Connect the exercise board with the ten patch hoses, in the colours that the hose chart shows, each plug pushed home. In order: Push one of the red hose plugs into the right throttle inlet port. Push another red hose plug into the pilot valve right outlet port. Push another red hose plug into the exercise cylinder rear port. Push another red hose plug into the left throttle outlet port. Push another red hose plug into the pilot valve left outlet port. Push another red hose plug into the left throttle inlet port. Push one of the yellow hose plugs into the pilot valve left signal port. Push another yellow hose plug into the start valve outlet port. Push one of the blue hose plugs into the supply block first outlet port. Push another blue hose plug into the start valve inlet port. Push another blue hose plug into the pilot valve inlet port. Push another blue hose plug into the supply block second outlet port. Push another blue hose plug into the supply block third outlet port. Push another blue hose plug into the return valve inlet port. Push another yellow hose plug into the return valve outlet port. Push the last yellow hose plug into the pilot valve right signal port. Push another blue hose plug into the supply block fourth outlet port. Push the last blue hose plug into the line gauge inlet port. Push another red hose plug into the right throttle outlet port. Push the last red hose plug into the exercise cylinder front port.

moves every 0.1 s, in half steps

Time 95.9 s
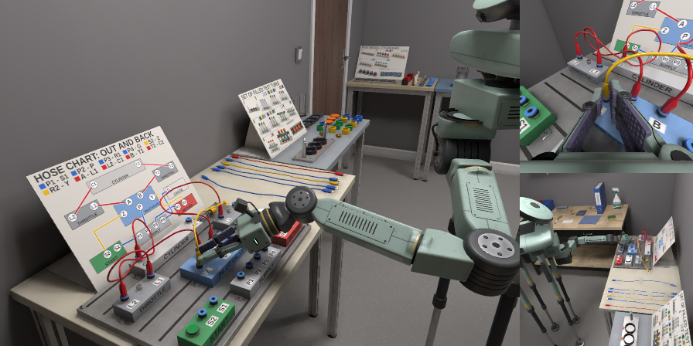C524 R468625420411543488487500599011e604608387

hold
hold
hold
R504498501
R516488501
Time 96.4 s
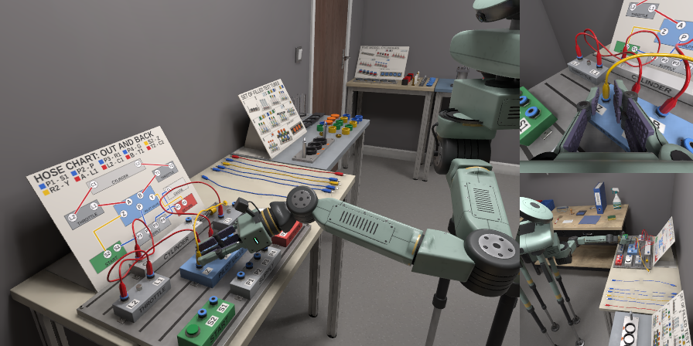C524 R469625420410542488487500599024e604609387

R528470504
R536438505500498498500
R534414515501492494500
R523418549503478484500
R509444587507464475500
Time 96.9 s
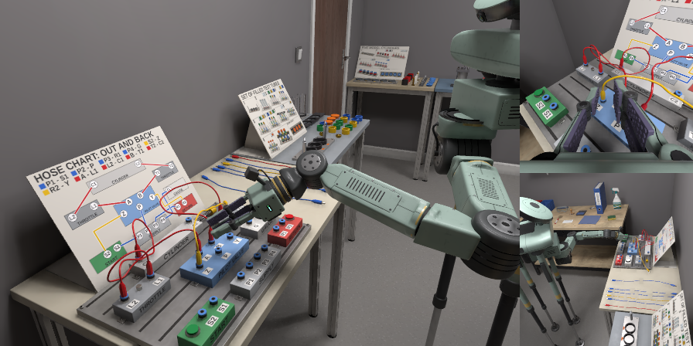C524 R476610424413547482480500598024e603597385

R501472608510456469500
R497490606511452467500
R496498601514450468500
R495502597516450471500e375444608
R494506593520452471500e399428608
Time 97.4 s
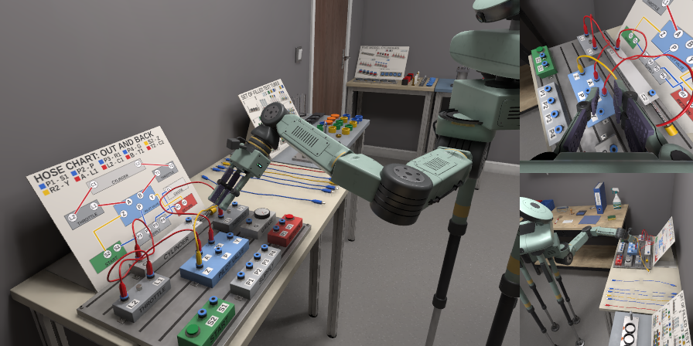C524 R476607452445572458439500579024e567582406

R494506591522450474500e419418608
R496506583523452476500e438422604
R494508580525452478500e454434599
R492510580528452481500e459460594
R492512580532452484500e462482586
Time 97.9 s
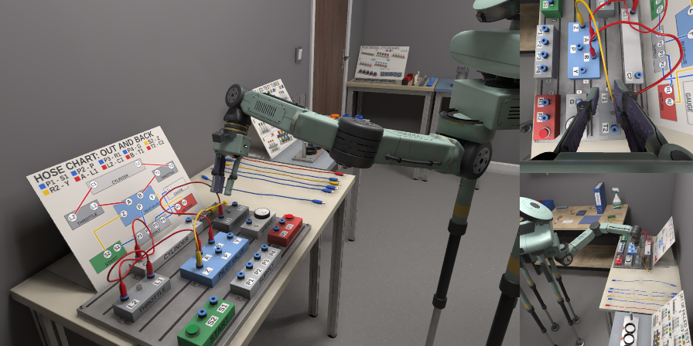C524 R474609474480590460411501545024e551565432

R492518580533452488500e469496575
R493520576530454492500e473512564
R493524578532454494500e475526554
R493532578534454494500e479534543
R494544580533454498500
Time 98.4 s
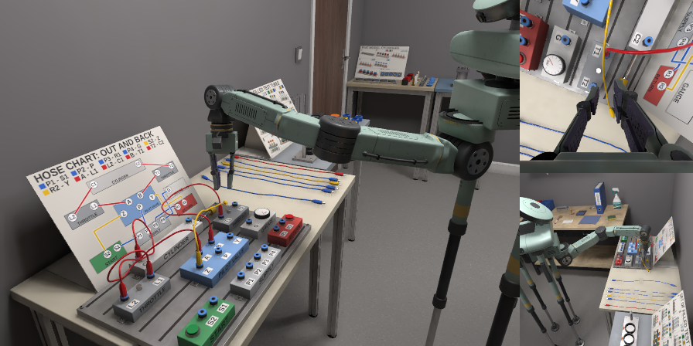C524 R472615494500599484400501505024e544568449

R495556576531458500500
R497564565526466503500
R497566546518474504500
R499556524510486502500
R498542508e502516492
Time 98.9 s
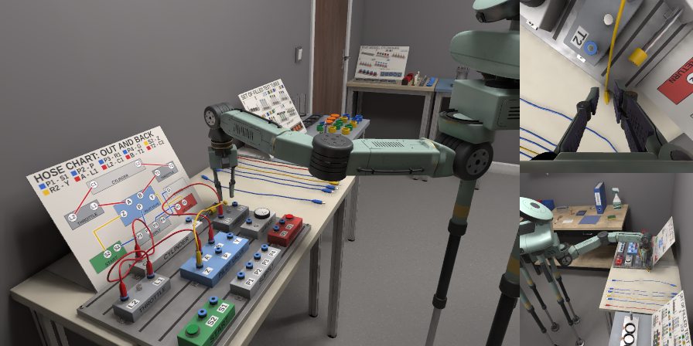C524 R472630507501600500402501481024e541580451

R500534500e504512489
R500528498
R500526500
R498520500
hold
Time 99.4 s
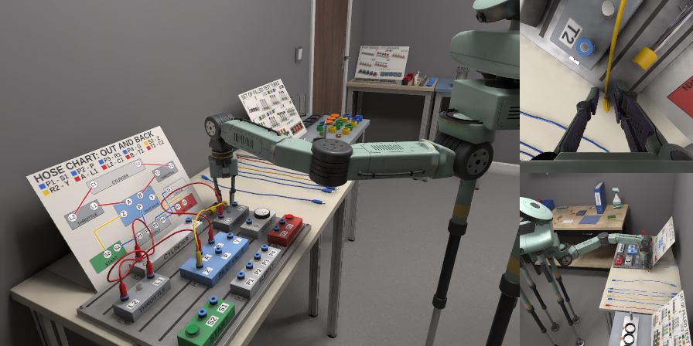C524 R471637506500600500402500481024e541583450

R502504500
hold
hold
hold
hold
R500504500500500500490
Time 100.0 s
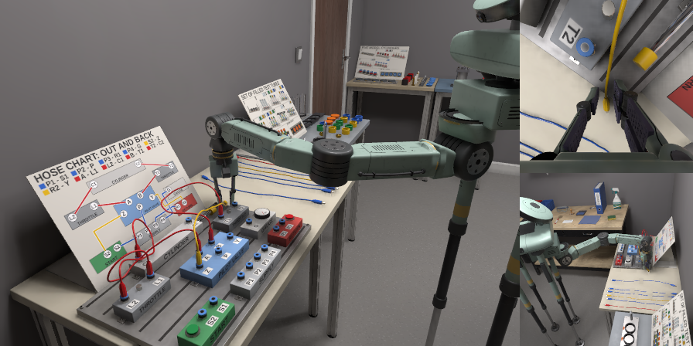C524 R471637506500600500402500481024e541583450

R500504500500500500490
R500504500500500500490
R500504500500500500479
hold
hold
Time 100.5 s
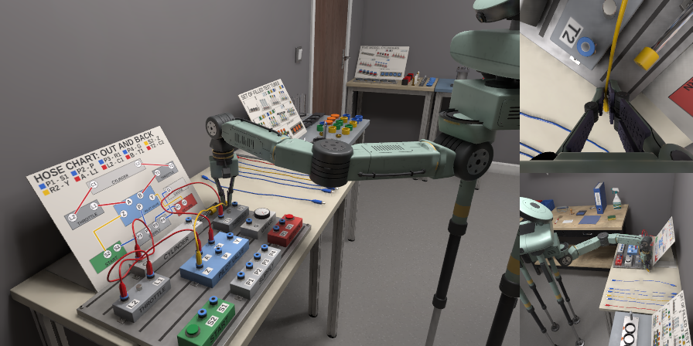C524 R472637506500600500402500481003e541583449

hold
hold
hold
hold
hold
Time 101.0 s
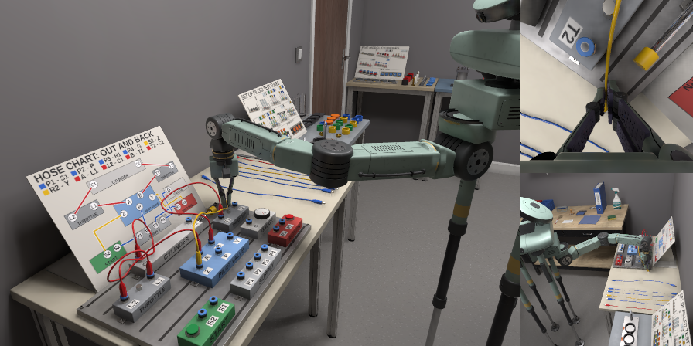C524 R472637506500600500402500481003e541583449

hold
R500482502500504498500
R500466502500512500500
R500460510500530500500
R499472516500548500500
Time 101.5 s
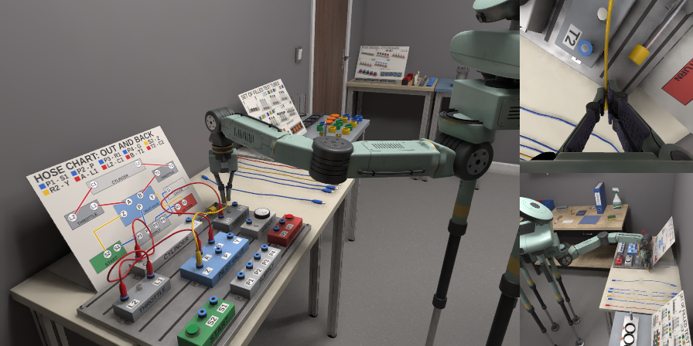C524 R472632507500600500400500491003e541581450

R496494520500556500500e496492520
R495514515500552500500e500500512
R497528505500532500500
R498530498
R497520493
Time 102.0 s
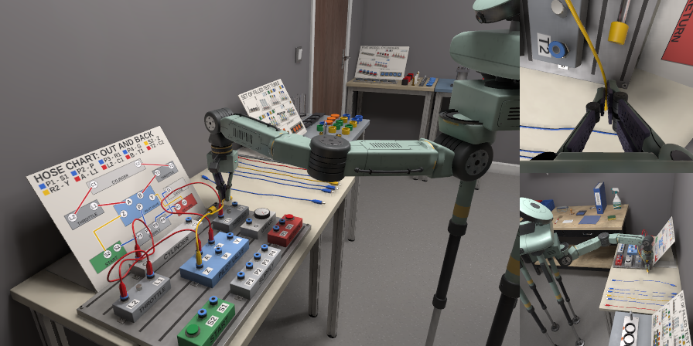C524 R471635510500600500403500526003e541582453

R498506498
hold
hold
hold
hold
R500500500500500500521
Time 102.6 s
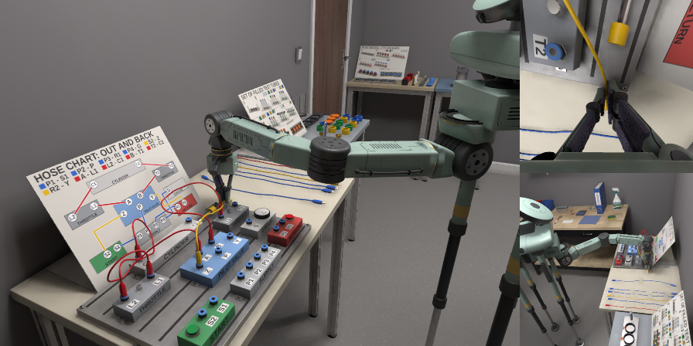C524 R471636509500600500403500525003e541583453

hold
hold
hold
hold
hold
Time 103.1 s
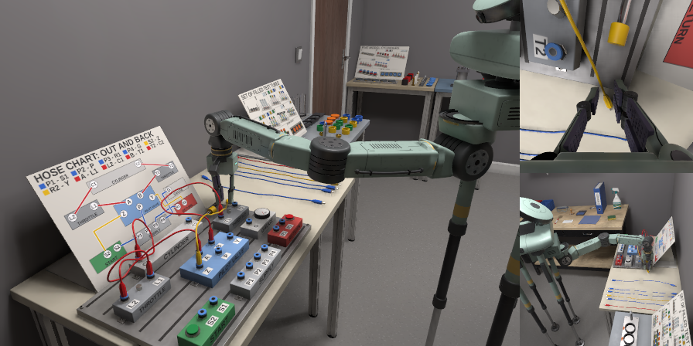C524 R471636509500600500403500525024e541583453

R500492500
R500478500
R500460500
R500442500
R500432500
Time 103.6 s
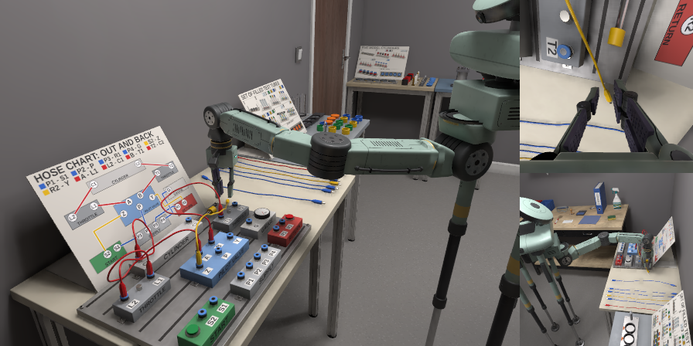C524 R471628509500600500403500525024e541579454

R500436500e502460513
R500452500e505470507
R500476500
hold
hold
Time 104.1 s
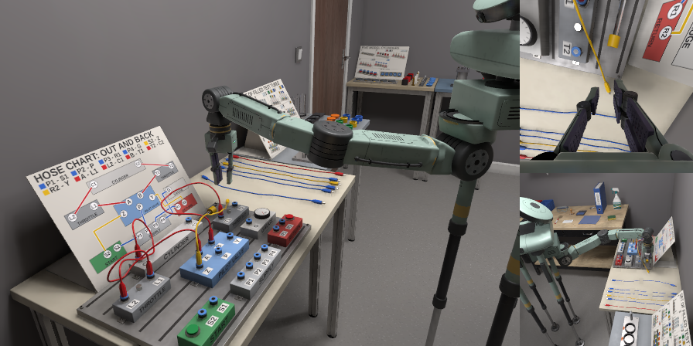C524 R471618510500600500403500525024e541574456

hold
R502510502509498498500
R503520507519496496500
R502532509532490492500
R502536511540488492500
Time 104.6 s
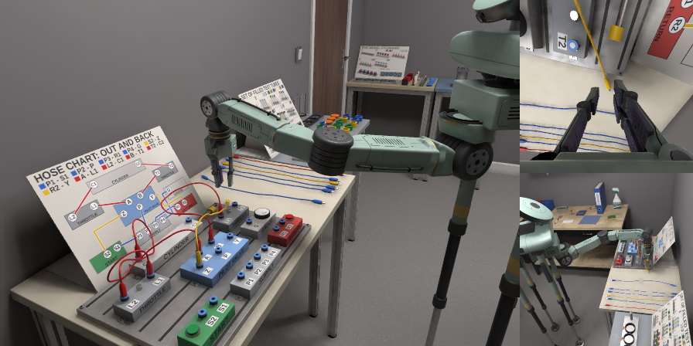C524 R471622511503599513402500522024e541578451

R502540511542488492500
R504538513536490493500
R504534513521494496500e507534475
R504530513
R504518509502500500500
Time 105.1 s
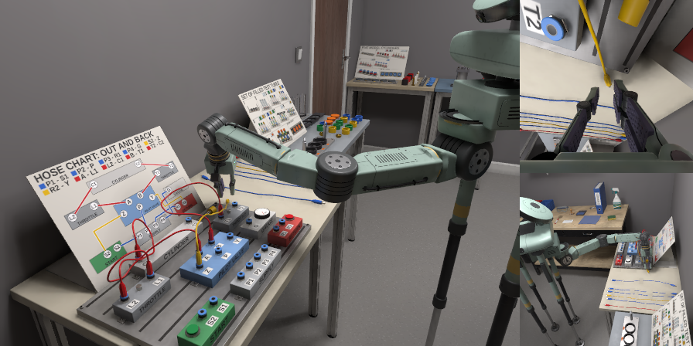C524 R472631514506593537401500515024e543590443

hold
hold
hold
R500504502493494507500
R499508504487486514500
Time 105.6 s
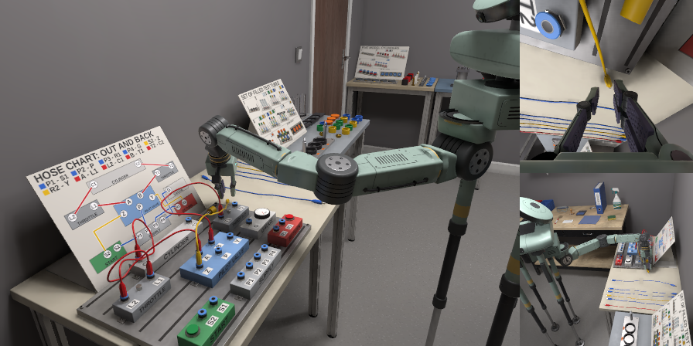C524 R472632514505593537401500515024e543590442

R501510506484484517500
R501510506482484517500
R501510506482484517500
R499510504485486515500
R500512502490490510500
